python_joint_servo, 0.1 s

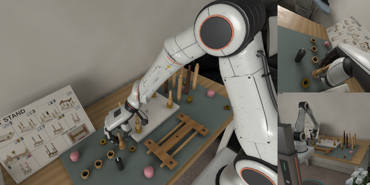R joints -4 23 123 62 36 -126, 552 155 81, 0 0 -100, 53 85 0, 15, tips 21 47 176, 34 83 178, 9 84 178, -14 57 91, -30 56 82. Torso joints 495. Base. Camera 84 351 781, 62 -45 -65, -65 -76 -9
arm.servo_j([-0.068, 0.396, 2.139, 1.090, 0.626, -2.195])
arm.gripper.move(0.015)
arm.move_thumb(0.021, 0.047, 0.176)
arm.move_index(0.034, 0.083, 0.178)
arm.move_middle(0.009, 0.084, 0.178)
arm.move_ring(-0.014, 0.057, 0.091)
arm.move_little(-0.030, 0.056, 0.082)
torso.move(0.495)
base.move(0.000, 0.000, 0.000)

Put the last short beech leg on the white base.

arm.servo_j([-0.067, 0.390, 2.138, 1.078, 0.629, -2.183])
arm.gripper.move(0.000)
arm.move_thumb(0.022, 0.055, 0.174)
arm.move_index(0.033, 0.079, 0.177)
arm.move_middle(0.009, 0.079, 0.176)
arm.move_ring(-0.014, 0.057, 0.087)
arm.move_little(-0.029, 0.057, 0.078)
